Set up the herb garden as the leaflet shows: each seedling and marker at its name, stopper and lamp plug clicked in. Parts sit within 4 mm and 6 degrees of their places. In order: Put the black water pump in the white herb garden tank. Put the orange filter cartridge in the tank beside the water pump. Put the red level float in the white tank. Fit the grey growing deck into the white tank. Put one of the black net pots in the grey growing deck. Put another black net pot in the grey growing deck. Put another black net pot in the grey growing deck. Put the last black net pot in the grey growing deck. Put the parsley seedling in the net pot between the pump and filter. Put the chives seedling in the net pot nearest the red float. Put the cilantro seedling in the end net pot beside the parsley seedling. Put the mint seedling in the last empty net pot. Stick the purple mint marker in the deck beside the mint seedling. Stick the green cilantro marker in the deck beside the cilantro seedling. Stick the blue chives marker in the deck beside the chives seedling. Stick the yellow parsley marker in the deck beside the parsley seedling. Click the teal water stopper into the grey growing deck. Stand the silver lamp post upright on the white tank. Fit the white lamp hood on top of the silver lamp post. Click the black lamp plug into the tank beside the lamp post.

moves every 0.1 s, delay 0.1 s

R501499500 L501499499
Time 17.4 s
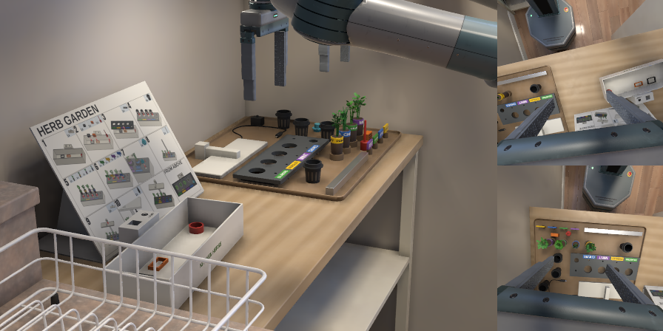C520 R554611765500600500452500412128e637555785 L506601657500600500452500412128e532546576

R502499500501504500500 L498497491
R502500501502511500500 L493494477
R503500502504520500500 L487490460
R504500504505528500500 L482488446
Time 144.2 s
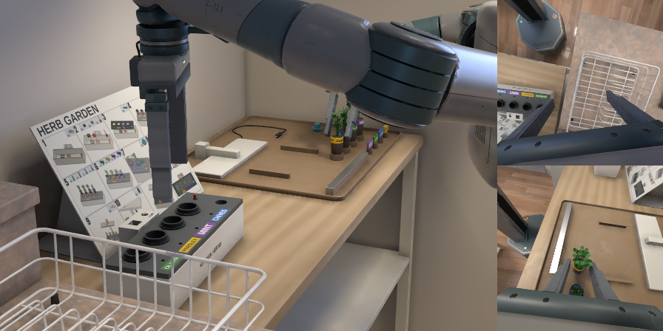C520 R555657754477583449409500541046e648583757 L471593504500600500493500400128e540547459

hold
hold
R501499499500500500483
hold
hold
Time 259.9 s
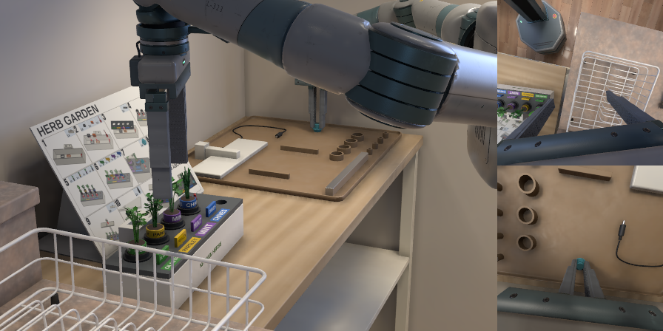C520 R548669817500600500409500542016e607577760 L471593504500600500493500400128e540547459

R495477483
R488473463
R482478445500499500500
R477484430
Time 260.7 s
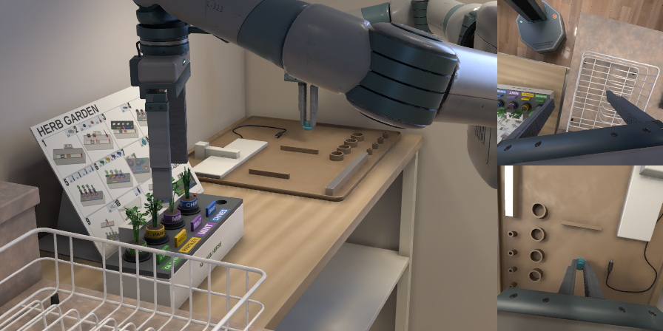C520 R539660792500600501409500541016e617575761 L471593504500600500493500400128e540547459

R473491417499499500500
R472491417e472491498 Le499500501
R472491418499499500500
R472491418
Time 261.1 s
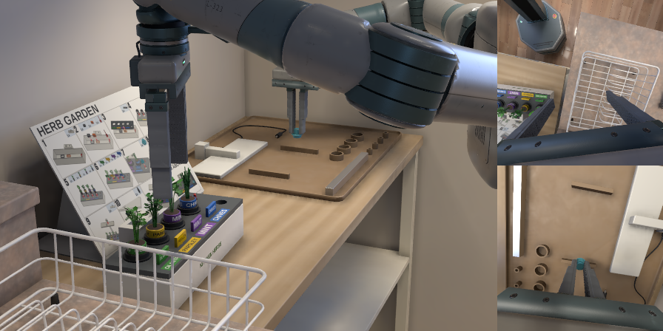C520 R529657762500600502408500540016e612574761 L471593504500600500493500400128e540547459

R473491418499499500500
R473491418499499500500
R473491418499498500500e446485487
R473491418
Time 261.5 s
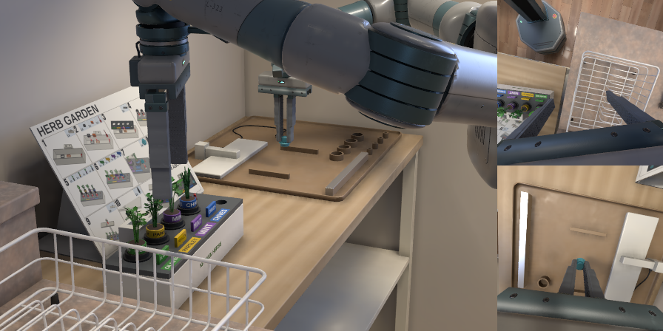C520 R519654736500600502408500539016e599571759 L471593504500600500493500400128e540547459

R473491418
R473491419499499500500
R473491419
R473491419499499500500e434487465
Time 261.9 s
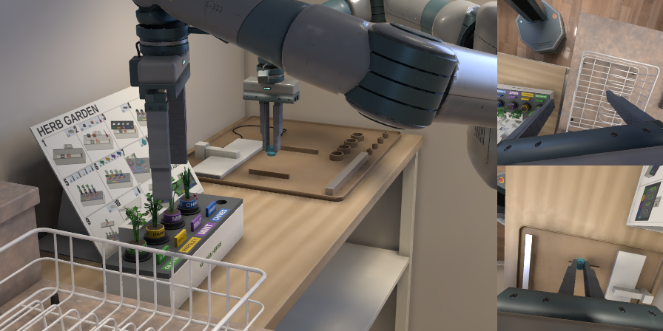C520 R510651709500600502407500537016e580566753 L471593504500600500493500400128e540547459

R473491419e434487460
R474491419499499500500e435487455
R474491419e438491452
R473491419499499501500e440492447
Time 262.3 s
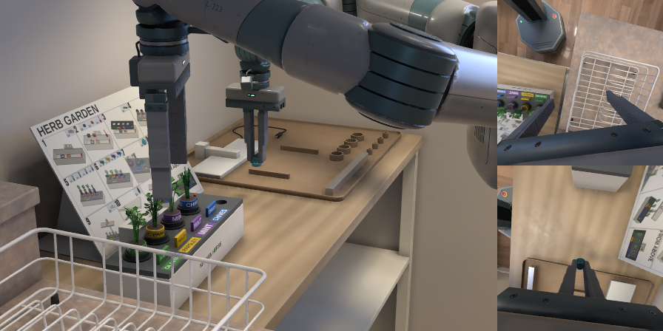C520 R501649686501600501407500537016e558562740 L471593504500600500493500400128e540547459

R473491419499499501500e443493443
R473491419500498501500e446494439
R473491420e450496436
R474492422e454499434
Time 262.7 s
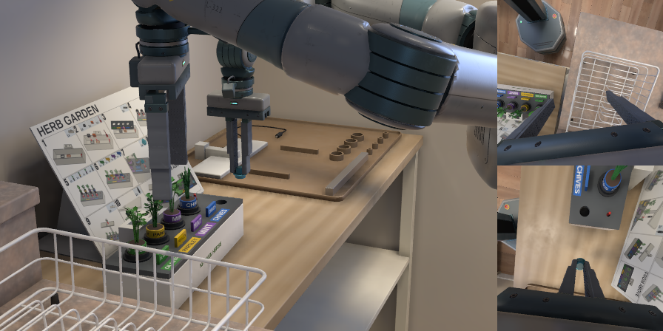C520 R491646656501600501407500536016e539559722 L471593504500600500493500400128e540547459

R476495428e461501437
R482504445499499501500e472506452
R489512465e482510468
R495513484e491509484
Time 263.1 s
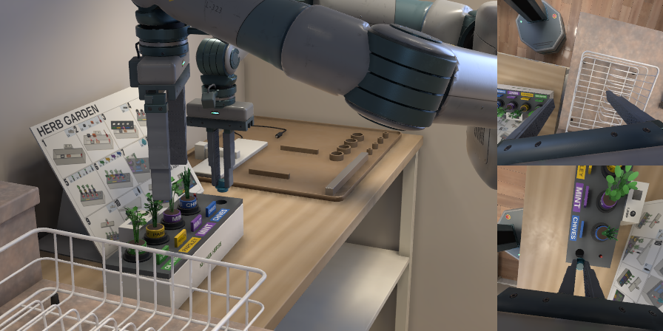C520 R483645631501600502406500535016e526558702 L471593504500600500493500400128e540547459

hold
hold
hold
hold
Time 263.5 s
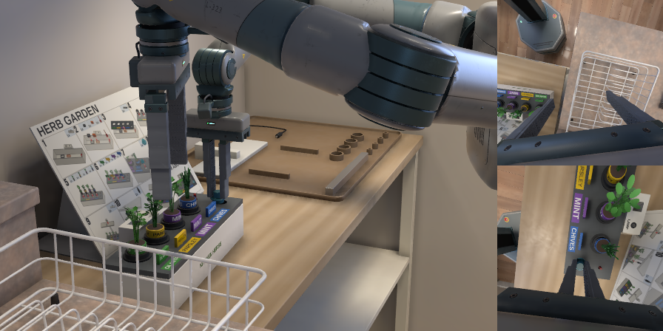C520 R481648627500600501406500534016e524560698 L471593504500600500493500400128e540547459

hold
hold
R501500502
R501500503
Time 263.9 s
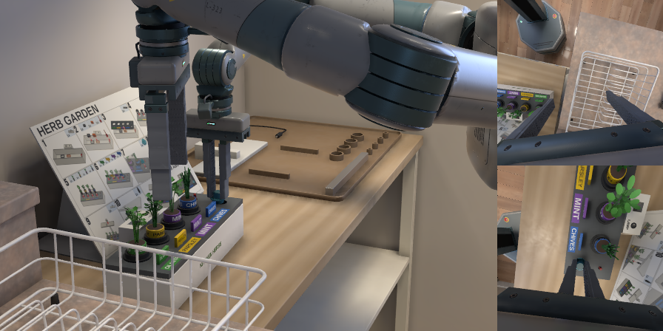C520 R481648627500600501406500534016e524560698 L471593504500600500493500400128e540547459

R501500503
hold
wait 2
R503499502
R505500502
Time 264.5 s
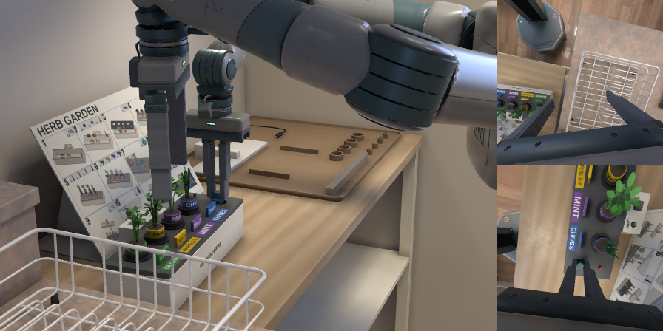C520 R481648628500600501406500534016e524560698 L471593504500600500493500400128e540547459

R505500503
R505500503
R504501502500500499500
R503502501
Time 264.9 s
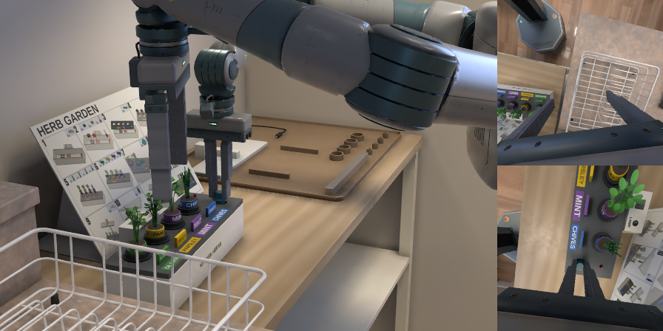C520 R482649628500600501406500534016e524560699 L471593504500600500493500400128e540547459

R502502501
hold
hold
hold
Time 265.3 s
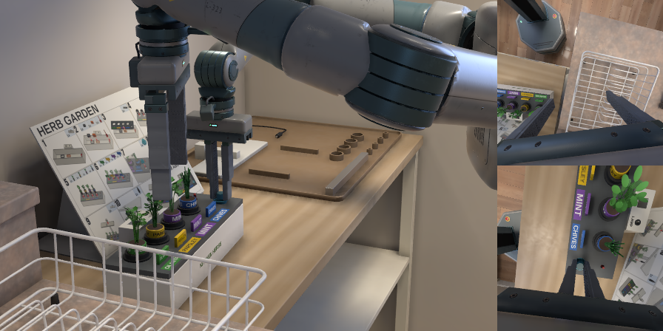C520 R483649628501600501406501534016e524561699 L471593504500600500493500400128e540547459

R501503501
R501506501
R501509501
R501509501
R501511501
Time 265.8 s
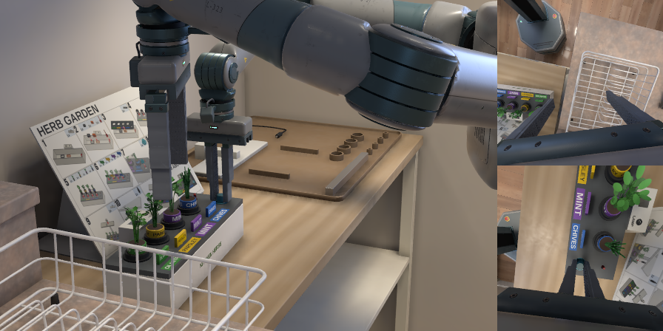C520 R483651629501600501406500534016e524561699 L471593504500600500493500400128e540547459

R501513501
R501514501
hold
hold
R501508501
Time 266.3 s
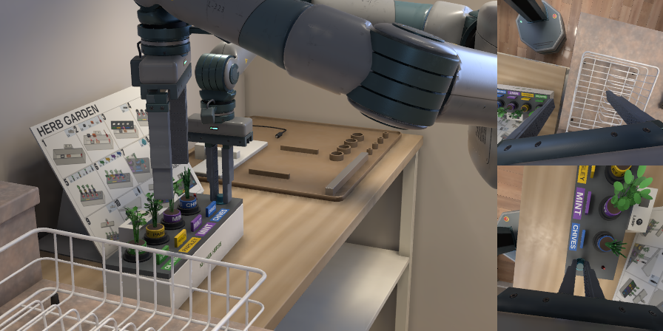C520 R483651629500600501406500534016e524562699 L471593504500600500493500400128e540547459

R501503501
R501500501
R501496500
hold
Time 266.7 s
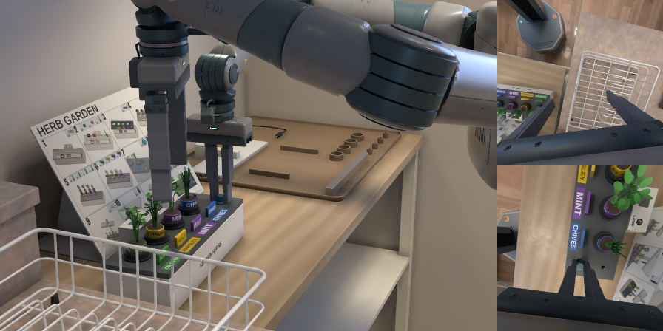C520 R482651629501600501406500534016e524562699 L471593504500600500493500400128e540547459

hold
R502496501
hold
hold
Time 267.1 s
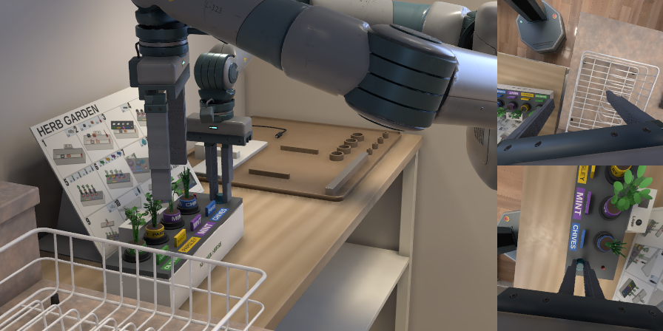C520 R482650628501600501406500534016e524562699 L471593504500600500493500400128e540547459

hold
R501500501
R501502501
hold
R502501501499500500512
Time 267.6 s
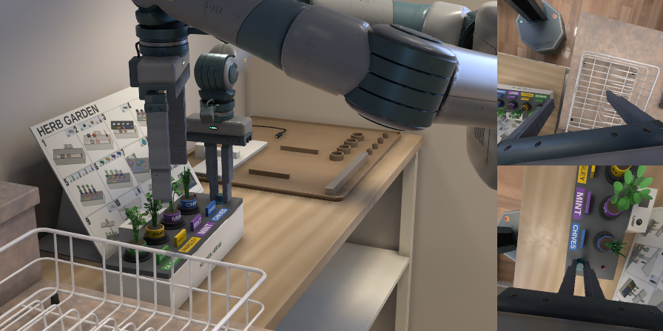C520 R482651629501600501406500534016e524562699 L471593504500600500493500400128e540547459

hold
R502499501500500500500
hold
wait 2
R503487504499500500500
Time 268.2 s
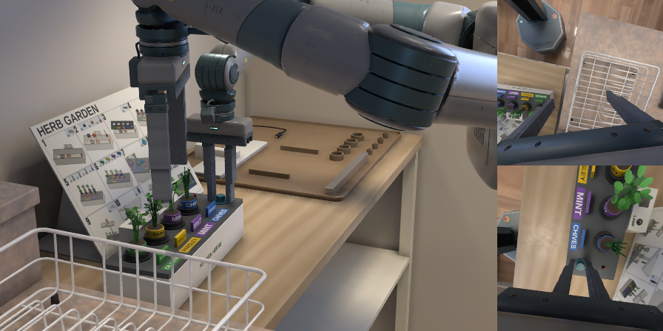C520 R483651629501600501406500534028e524562700 L471593504500600500493500400128e540547459

R508476509498500501507
R519475524495500502500
R532484540492501504500
R543496554489501504500e553505578
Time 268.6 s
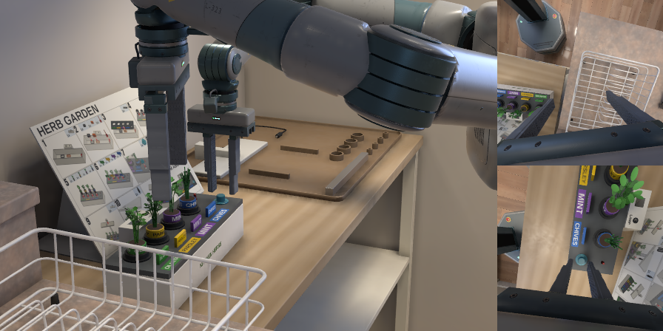C520 R484646631500600499406500534035e527559704 L471593504500600500493500400128e540547459

R548503561487501505500e566512584
R551506564486501505500e578517584
R552507564486502505500e586522577
R552507564486502505500e596524571
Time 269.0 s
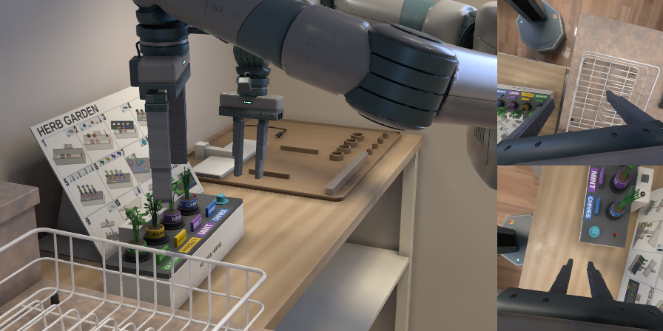C520 R499645650493599485406499535035e547562731 L471593504500600500493500400128e540547459

R552507563486502505500
R552506564486501505500
R553506564487501505500
R552506564487501505500
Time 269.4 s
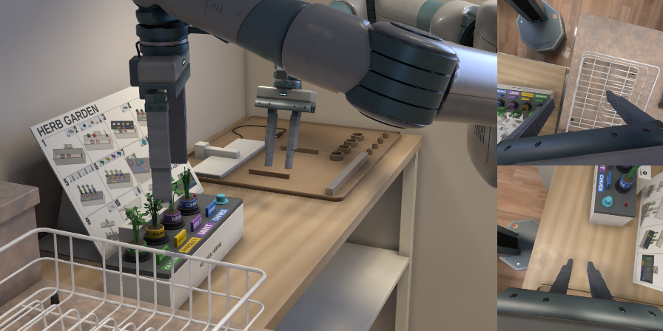C520 R516648671487594470407499537035e581570753 L471593504500600500493500400128e540547459

R552506564487502505500
R551506564486502505500e609514505
R551505564486501505500e602513497
R551505564486501505500e591514490
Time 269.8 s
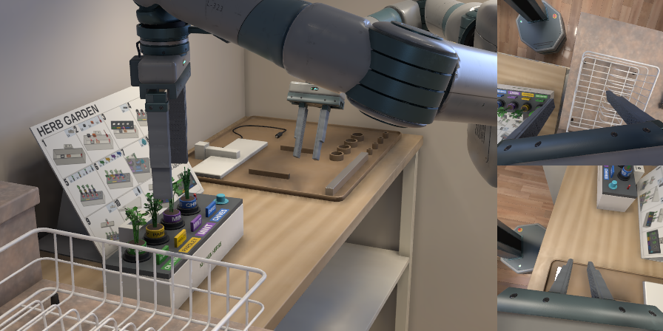C520 R533650692481587456408499539035e620575761 L471593504500600500493500400128e540547459

R552505563487501506500
R552505564487501506500
R552505564487501506500
R551505563487501505500e544512484
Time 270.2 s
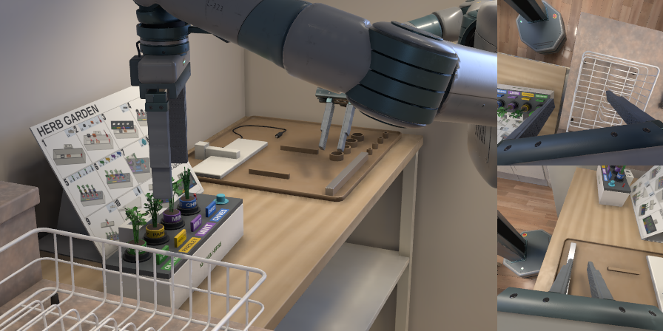C520 R547651711475579444408500540035e649580757 L471593504500600500493500400128e540547459

R548506559488501505500e531515487
R538512547490501504500
R527517532493500503500
R515515517
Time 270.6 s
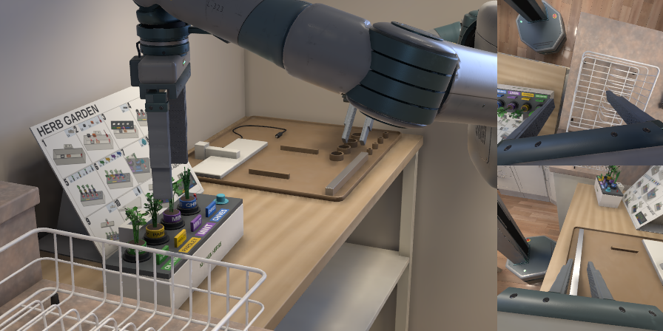C520 R565654734469567433409500542035e663584752 L471593504500600500493500400128e540547459

R507509507
hold
hold
hold
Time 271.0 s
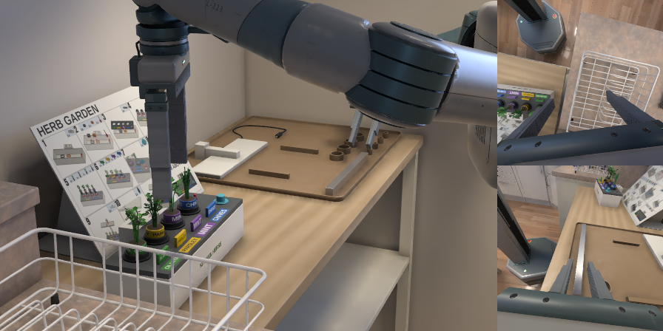C520 R568658738468564430409500542035e663585752 L471593504500600500493500400128e540547459

hold
hold
R500499499
R500499497
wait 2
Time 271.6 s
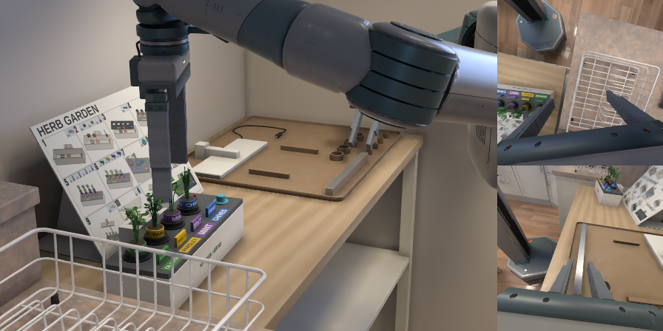C520 R568658738468564430409500542035e663585752 L471593504500600500493500400128e540547459

hold
hold
R499508499
R498517499
R498523499
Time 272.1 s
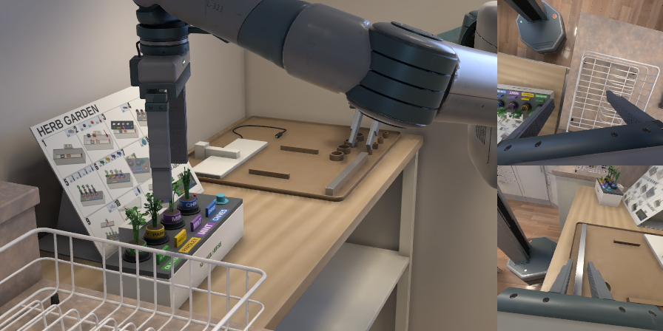C520 R568659737468564430409500542035e662585752 L471593504500600500493500400128e540547459

R499524499
R500520499
R501515499
R501509500
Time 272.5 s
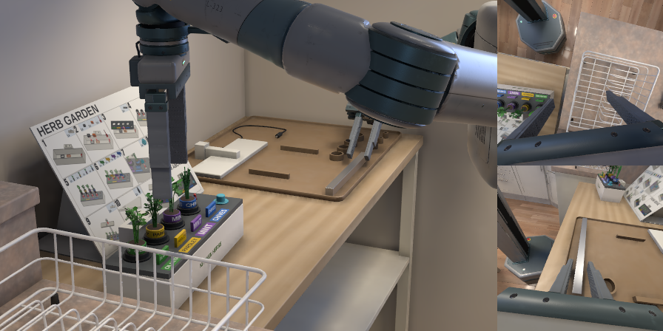C520 R567666737468564430409500542035e659586753 L471593504500600500493500400128e540547459

Re499503500
hold
hold
hold
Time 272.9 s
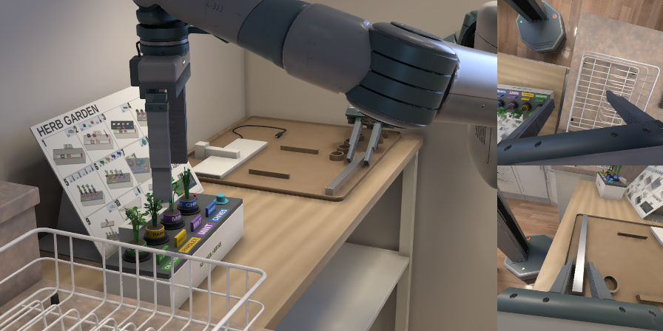C520 R567669737468564430409500542035e658587753 L471593504500600500493500400128e540547459

R500498499500500500474
hold
hold
R501499499
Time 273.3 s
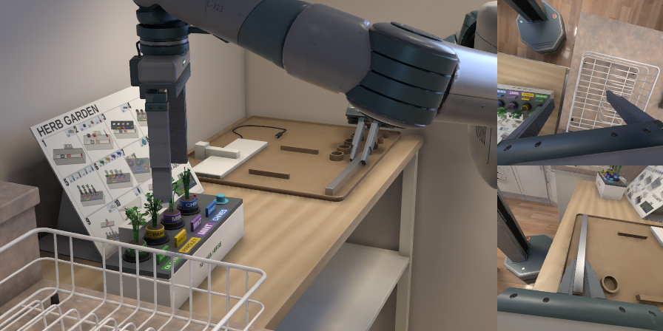C520 R567669737468564430409500542019e658587753 L471593504500600500493500400128e540547459

hold
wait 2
R500483499
R499468498501500501500
R495453495502499501500
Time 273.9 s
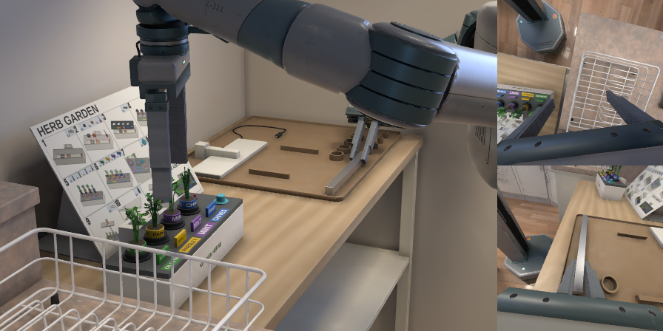C520 R567667737468565431409500542019e658587753 L471593504500600500493500400128e540547459

R491447492503498502500e509493497
R485446488504496502500e501495500
R478448484505495503500
R472452480507493504500
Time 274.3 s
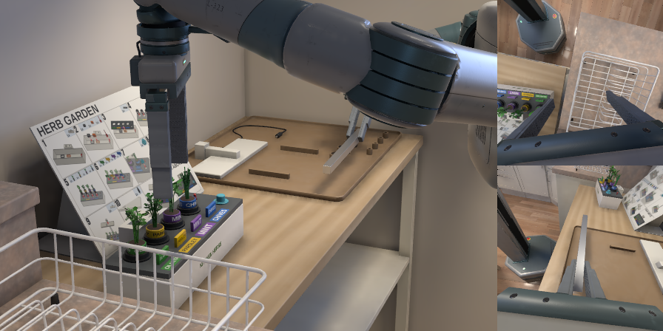C520 R564650735469567433408497539019e662584752 L471593504500600500493500400128e540547459

R467455477508492504500
R461457474510491505500
R456459471512490506500
R452463468513489506500
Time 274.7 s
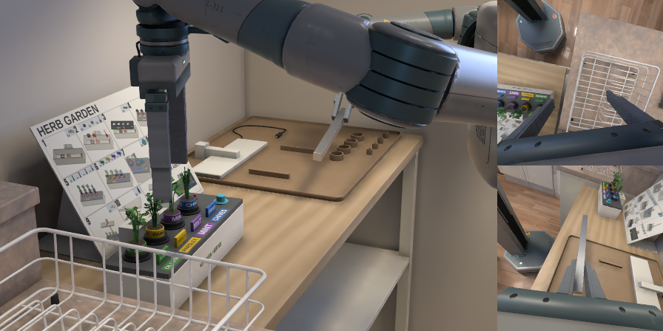C520 R552636728472573437405489530019e656581754 L471593504500600500493500400128e540547459

R449466466514488507500
R448470465514488507500
R446472464515488507500
R446474464515488507500
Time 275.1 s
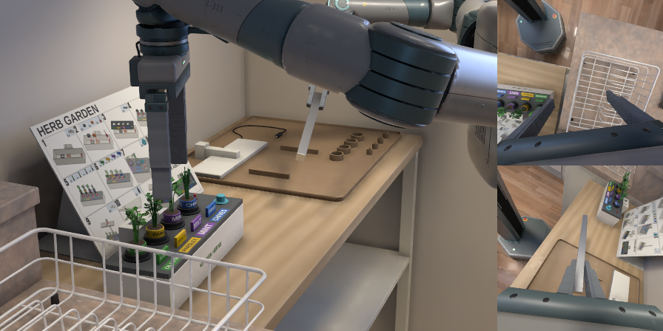C520 R535626717475581447403479514019e640577759 L471593504500600500493500400128e540547459

R445476464515487507500
R444477464515487507500
R444477464515487507500e424479494
R444476464515488508500e424476489
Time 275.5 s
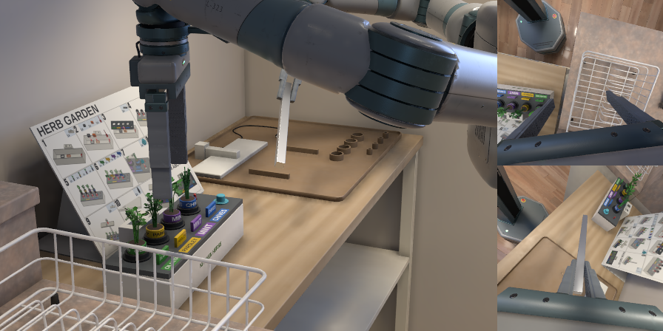C520 R519619707476587457404472498019e616572761 L471593504500600500493500400128e540547459

R444476464515488508500e425474484
R445476463516488508500e426473479
R445476463516487507500
R446476461516487507500
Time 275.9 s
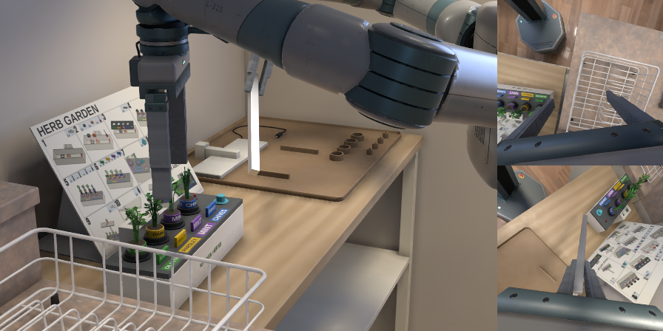C520 R498611694474592471409466476019e592564757 L471593504500600500493500400128e540547459

R447475460516487507500
R449475458516487508500
R451475456516487508500
R453475454516487508500e442471453
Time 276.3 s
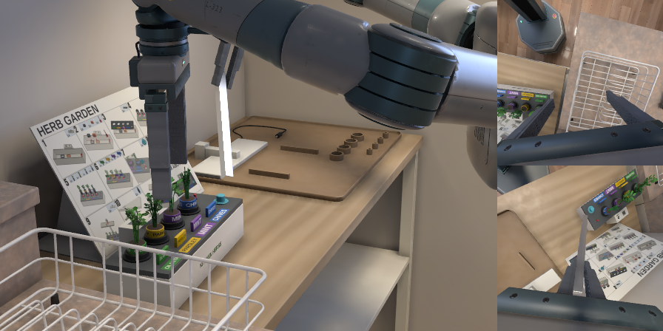C520 R480603681470594484417466456019e568555746 L471593504500600500493500400128e540547459

R455475452516487508500e445471449
R457475450516487508500e449471446
R459474448516487508500
R462474446516487508500
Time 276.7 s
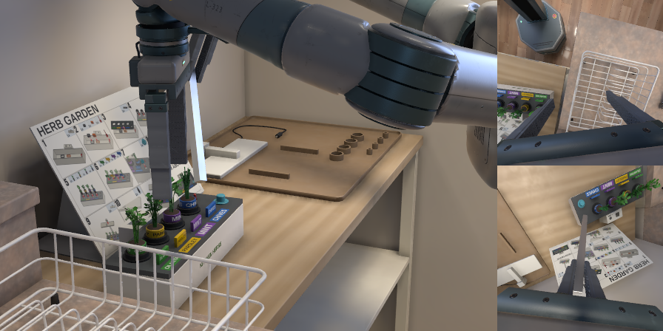C520 R466596667465594495426469440019e550546730 L471593504500600500493500400128e540547459

R465474445516487507500
R469475442515488507500
R472474440515488507500
R477475438515488507500
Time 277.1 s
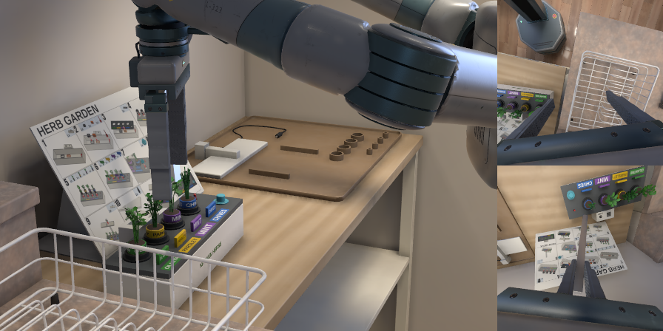C520 R452587646457590507439477424019e537537710 L471593504500600500493500400128e540547459

R481476437515488507500e478479433
R485477436514488507500e482480432
R488479435514488507500
R490487434513488507500
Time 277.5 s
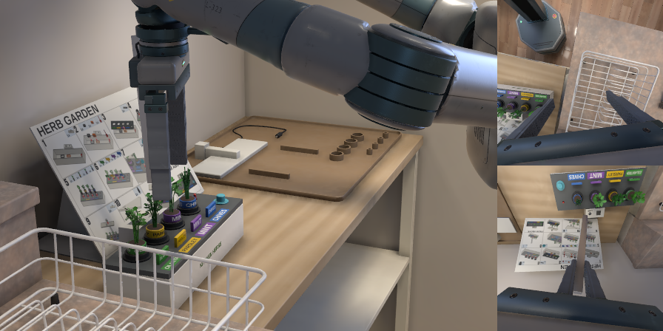C520 R446580628450585515450486414019e529530688 L471593504500600500493500400128e540547459

R491497436513489506500
R493515447511491505500
R495531460508493504500
R498538477505495503500
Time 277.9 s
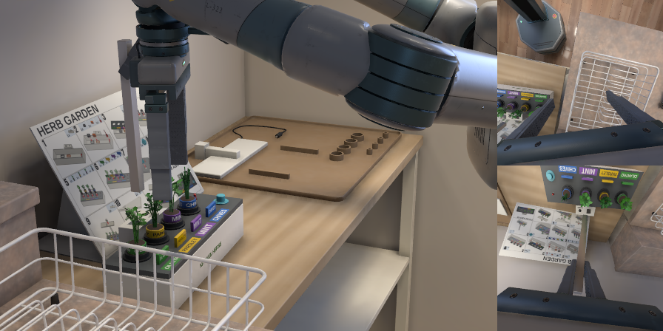C520 R442580605442578522463498407019e525527666 L471593503500600500493500400128e540547459

R500536490
R501524498
R502512501
R502503501
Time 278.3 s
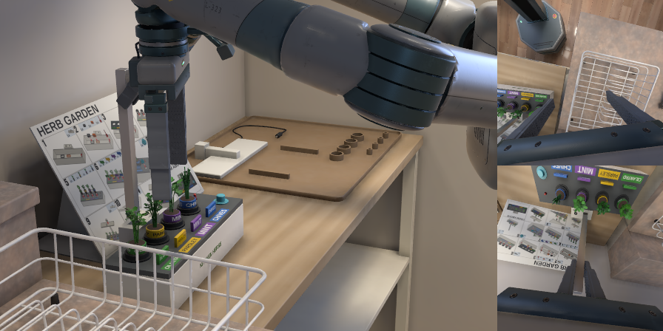C520 R441591600440577522466501406019e522533661 L471593504500600500493500400128e540547459

hold
hold
hold
hold
hold
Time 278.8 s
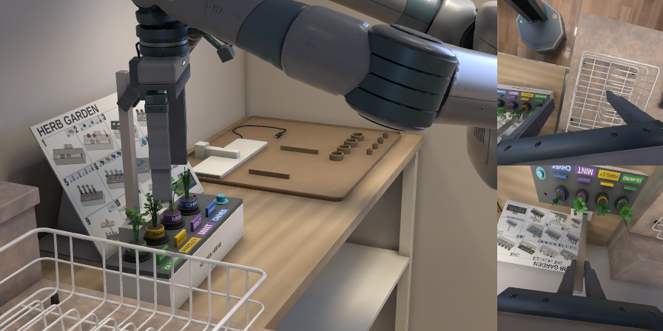C520 R441592600440577522466501406019e521533661 L471593504500600500493500400128e540547459

R502498503
hold
R502498503
hold
R502499502
